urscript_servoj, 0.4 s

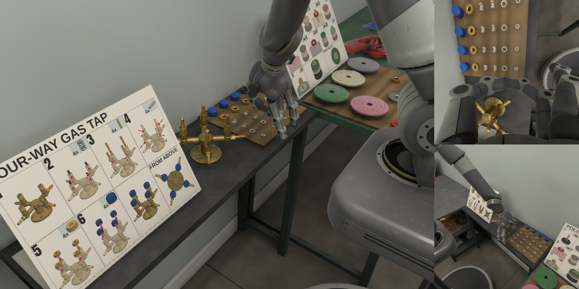R joints -19 27 -40 132 -134 -13 -47, 504 -176 113, 26 -23 -94, -96 6 -28, 0, tips 0 -11 157, 30 95 176, 0 6 159, -30 106 172. Torso joints 754. Base. Camera 8 666 727, 49 -62 -61, -79 -62 0
servoj([-0.3402, 0.4683, -0.6951, 2.3048, -2.3396, -0.2227, -0.8161])
rq_move(255)
set_thumb([0.000, -0.011, 0.157])
set_index([0.030, 0.095, 0.176])
set_middle([0.000, 0.006, 0.159])
set_ring([-0.030, 0.106, 0.172])
set_torso([0.754])
set_base([0.000, 0.000, 0.0000])

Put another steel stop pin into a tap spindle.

servoj([-0.3393, 0.5558, -0.6336, 2.3582, -2.4321, 0.0936, -0.9510])
set_thumb([0.000, -0.004, 0.153])
set_middle([0.000, -0.006, 0.152])
set_ring([-0.030, 0.108, 0.171])
set_base([0.000, 0.000, 0.0005])
